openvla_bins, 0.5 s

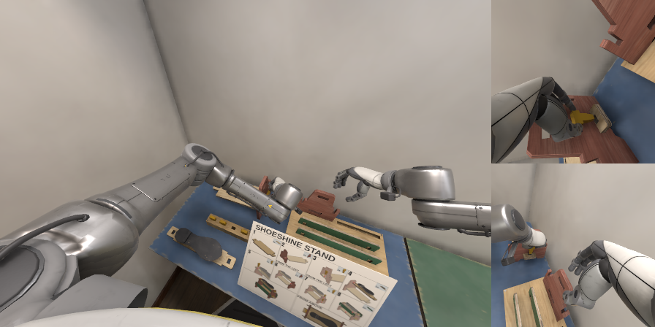R 359 104 603, -15 67 73, -28 -74 61, 42, tips 14 22 134, 24 79 136, 6 80 135, -11 80 131. L 119 147 812, -46 45 76, -42 65 -64, 15, tips 15 -29 134, 17 -72 135, 7 -48 70, -11 -46 62. Base. Camera 804, 0 -70 -71

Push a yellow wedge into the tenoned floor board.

128 128 128 128 128 128 104 128 128 128 128 128 128 128 128 128 128 128 128 124 131 133 126 129 124 2 128 128 128 128 128 128 128 128 128 128 128 128 128 128 128
